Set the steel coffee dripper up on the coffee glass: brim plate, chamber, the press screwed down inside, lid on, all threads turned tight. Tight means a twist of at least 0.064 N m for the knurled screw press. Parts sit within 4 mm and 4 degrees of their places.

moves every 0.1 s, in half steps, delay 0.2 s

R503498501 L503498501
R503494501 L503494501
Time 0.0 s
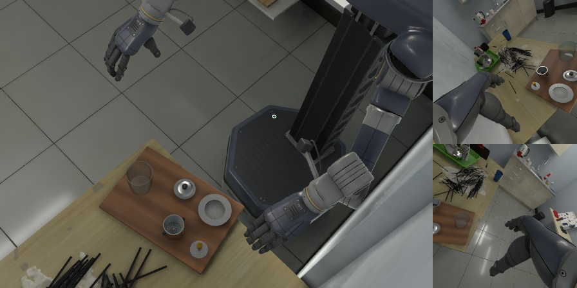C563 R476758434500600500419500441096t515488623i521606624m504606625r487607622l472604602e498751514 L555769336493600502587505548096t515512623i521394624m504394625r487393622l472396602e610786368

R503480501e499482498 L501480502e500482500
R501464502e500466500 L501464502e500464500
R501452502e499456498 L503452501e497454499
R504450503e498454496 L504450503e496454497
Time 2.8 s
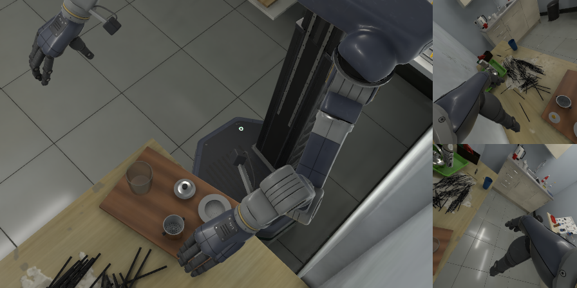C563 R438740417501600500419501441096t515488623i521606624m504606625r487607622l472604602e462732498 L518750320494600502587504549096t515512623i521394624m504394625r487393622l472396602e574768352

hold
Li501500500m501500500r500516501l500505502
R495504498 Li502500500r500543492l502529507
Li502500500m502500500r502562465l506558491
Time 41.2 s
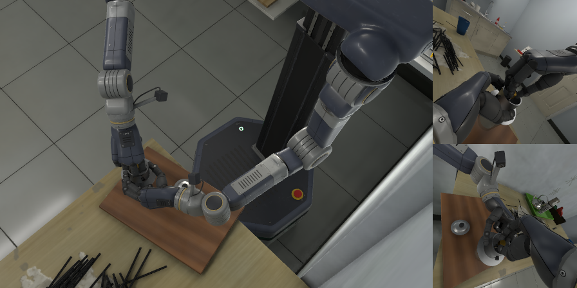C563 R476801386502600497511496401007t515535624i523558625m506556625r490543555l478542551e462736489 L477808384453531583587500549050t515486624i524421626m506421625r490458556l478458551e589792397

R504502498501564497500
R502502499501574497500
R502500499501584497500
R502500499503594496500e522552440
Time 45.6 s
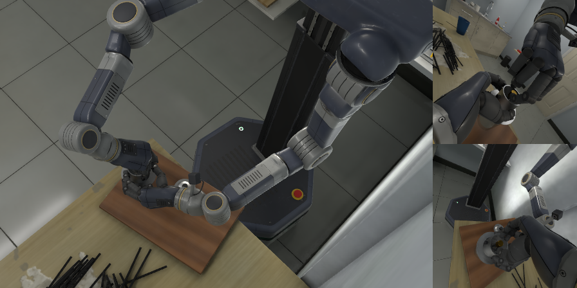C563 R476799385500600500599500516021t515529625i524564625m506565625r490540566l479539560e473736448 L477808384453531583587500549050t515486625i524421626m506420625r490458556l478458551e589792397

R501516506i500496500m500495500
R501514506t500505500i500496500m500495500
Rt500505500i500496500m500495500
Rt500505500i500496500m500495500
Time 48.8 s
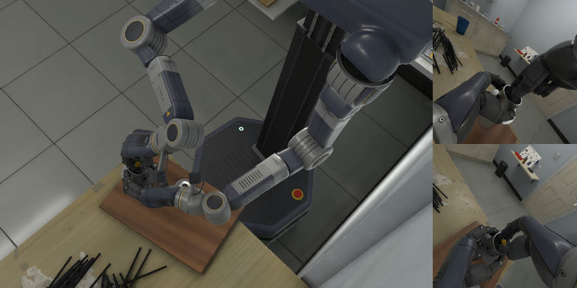C563 R477802386500600499404500529007t515536624i524558625m506559626r490543556l478542551e480756453 L477808385453531583587500549050t515486625i524421626m506421625r490458556l478458551e590792397

Rt500506498i499497499m499496498
R501498502t500500499i500500499m499500500
R501492502t500499500i500502500m500502500
R501484502t500498500i500503500m500503500e494486496
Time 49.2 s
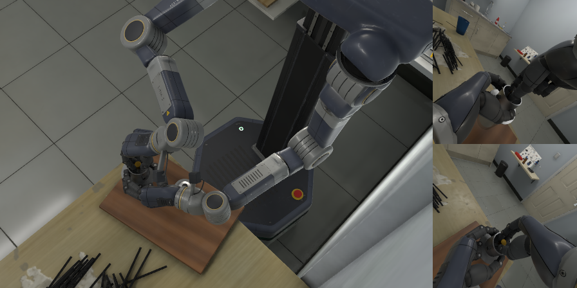C563 R477801386500600500404500528008t515535625i524558625m506559626r490543556l478542551e480756453 L477808385453531583587500549050t515486625i524421626m506421625r490458556l478458551e590792397

R501482502500472500500t500497500i500504500m500504500e479484517
R501488502500430500500t500494500i500505500m500505500r500498502l500499502e462488554
R501494502500404500500t500495500i500503500r500499503l500499503e453486578
R502494504500396500500t500497500m500502499r500498507l501498506
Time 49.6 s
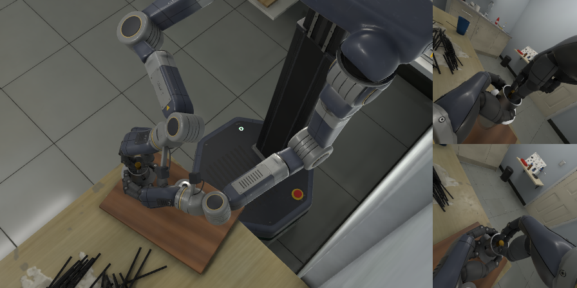C563 R477799386500600500401500512015t515532625i524562625m506562626r490543556l478542551e478754454 L477808385453531583587500549050t515486625i524421626m506420625r490458556l478458551e590792397

R502496504500396500500l500500504e459478595
R501498502500396500500i499501500r500499503l500500502
R503498501500400500500r500500502l500500502e474468584
R503498501499406498500r500500502e475450563
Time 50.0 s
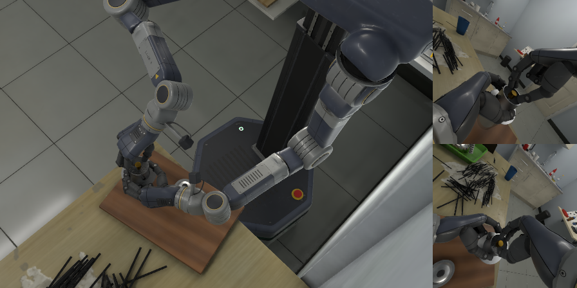C563 R477798387499600501428500431021t515528625i524564625m506565625r490540562l478540556e467749478 L477808385453531583587500549050t515486625i524421626m506420625r490458556l478458551e590793397

R503498501499412498500t500501500e476440543
R500498500499422498500r500500502l500500502
R500498500499428498500r500500502
R499496498497430499500
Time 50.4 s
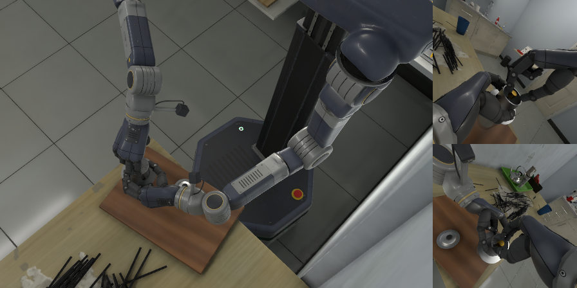C563 R477798387499600501480501402021t515529625i523565625m506565625r490540564l478540558e463740487 L477808385453531583587500549050t515486625i524421626m506420625r490458556l478458551e590792397

R497496499497432499500l501499501
R502498499499432498500
R502498499499426498500
R502498499500412500500
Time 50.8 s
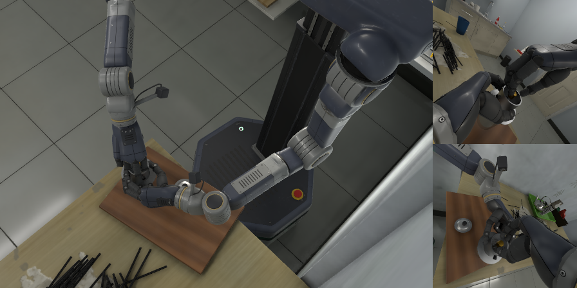C563 R476798387499600500532501405021t515529625i523565625m506565625r490540566l479539560e462737488 L477808385453531583587500549050t515486625i524421626m506420625r490458556l478458551e590793397

R502500499500400500500
R504502500500394500500
R504504500501394502500e527476382
R502504499501396502500
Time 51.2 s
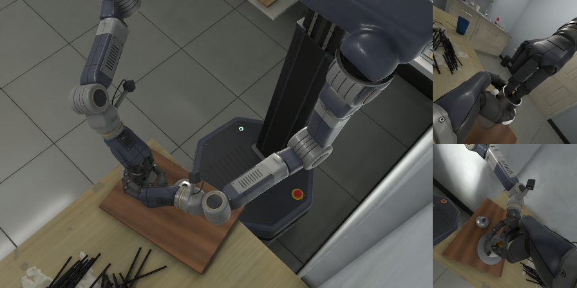C563 R476798387500600500586500448021t515529625i523565625m506565625r490540566l479539560e464742475 L477808385453531583587500549050t515486625i524421626m506420625r490458556l478458551e590793397

R500500500500414500500
R503498501501454502500
R502498504501486502500
R500500504501498502500
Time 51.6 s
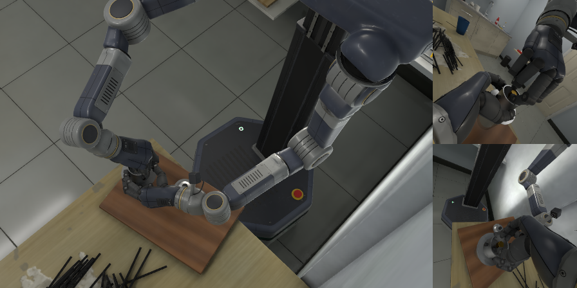C563 R477799386501600500599500515021t515529625i523565625m506565625r490540566l479539560e472737450 L477808385453531583587500549050t515486625i524421626m506420625r490458556l478458551e590792397

hold
R501504502t500506500i500496500m500496500
R498512501
R498516501501500502500t500506500i500496500m500496500
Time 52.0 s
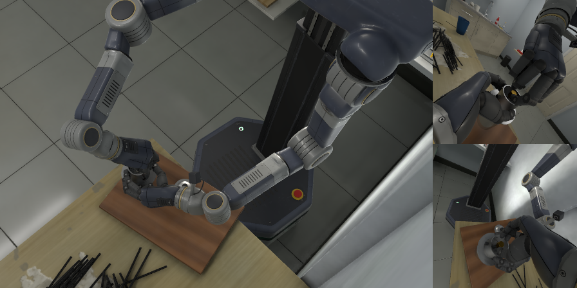C563 R477799386500600500599500516021t515529625i523565625m506565625r490540566l479539560e472737450 L477808385453531583587500549050t515486625i524421626m506420625r490458556l478458551e590792397

R501510502t500500499i500495500m500495500
hold
Ri500495500m500498500
Rt501502500i500499500
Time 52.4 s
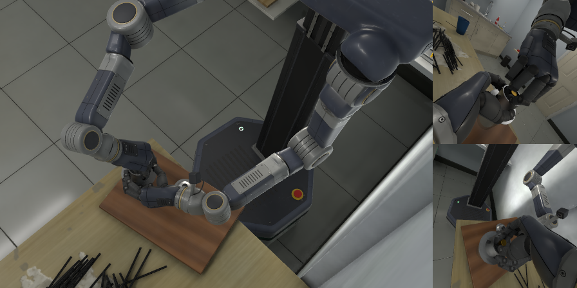C563 R476802386499600500599500516011t515532624i523559626m506559625r490540566l479539560e473738449 L477808385453531583587500549050t515486625i524421626m506420625r490458556l478458551e590792397

Rt501509498i500498499m500498499r500500499l500500499
R501500502500516500500t501514496i499496498m500495498r500500497l500500497e491498513
R501500502498556501500t501515495i499494497m500494497l501500497
R499500503498590501500m500493497r500500497
R500498504498604501500t502513496i499494498r500500497l501501497e465526612
